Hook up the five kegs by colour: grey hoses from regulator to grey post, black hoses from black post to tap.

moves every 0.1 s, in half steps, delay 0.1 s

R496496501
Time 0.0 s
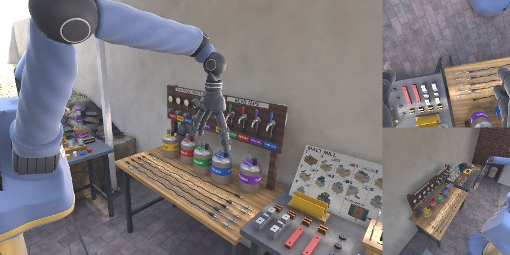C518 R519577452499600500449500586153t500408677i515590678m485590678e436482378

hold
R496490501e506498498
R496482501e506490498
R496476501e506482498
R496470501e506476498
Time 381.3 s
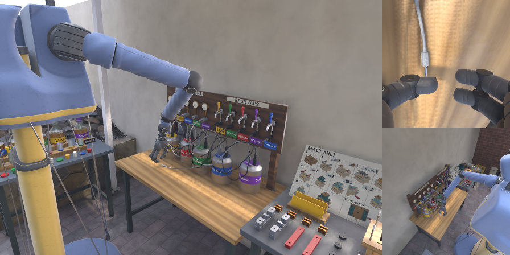C518 R445694648483598513440501420023t500477658i515522660m485522660e499538563

R532530538501500498500
R517514522
R504500507
hold
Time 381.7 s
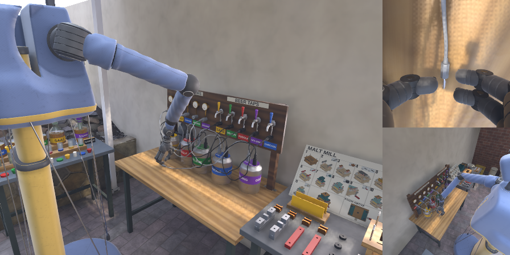C518 R451700655484598513440501420023t500477658i515522660m485522660e495543567

hold
hold
hold
hold
R497498503
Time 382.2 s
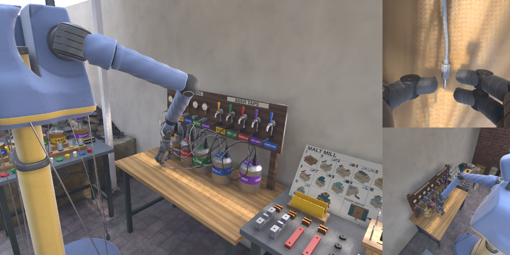C518 R451700655484598514440502420023t500477658i515522660m485522660e495543567

hold
hold
hold
R509518495494500500500
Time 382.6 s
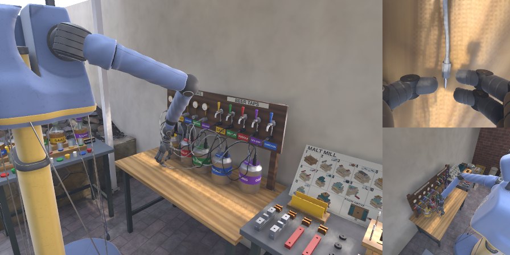C518 R451700655484598514440502420023t500477658i515522660m485522660e495543567

R516538491489502499500
R510544493492502500500
R503536495496500499500
R499518498
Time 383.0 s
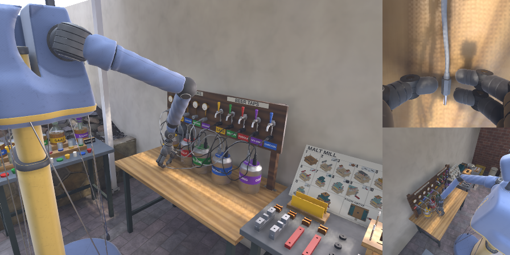C518 R454708653484598508439497421023t500477658i515522660m485522660e492547570

hold
hold
hold
Rt500504500i500496500m500496500
Ri500495500m500495500
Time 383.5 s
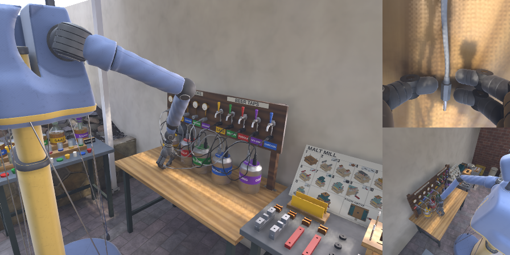C518 R454710653485598508439497421023t500477658i515522660m485522660e491549571

Rt500504500i500495500m500495500
Rt500503500i500495500m500495500
Rt500503500i500495500m500495500
Rt500503500i500495500m500495500
